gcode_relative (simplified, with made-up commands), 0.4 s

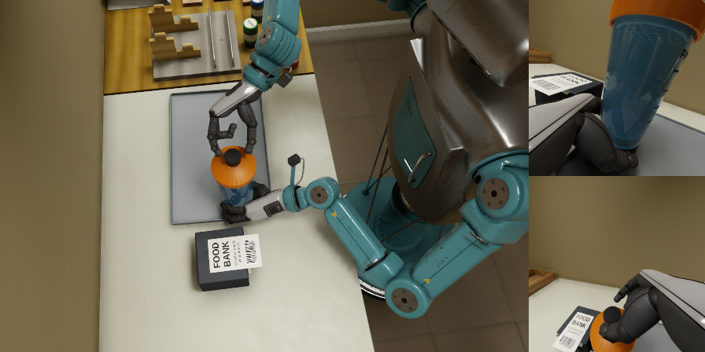R 553 30 260, 4 69 -73, 100 -5 0, 28, tips 15 17 124, 15 77 125, 6 44 74. L 556 33 30, 53 -62 -57, -77 -63 -3, 66, tips 16 -7 124, 22 -87 125, 5 -89 125. Base. Camera 563 512 1119, -7 -43 -90, -99 15 0

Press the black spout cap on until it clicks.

T1 G91 G1 X-21.9 Y0.1 Z-0.7 A0.0 B0.0 C0.0 S28.5
T2 G91 G1 X0.0 Y0.0 Z0.0 A0.0 B0.0 C0.0 S50.8
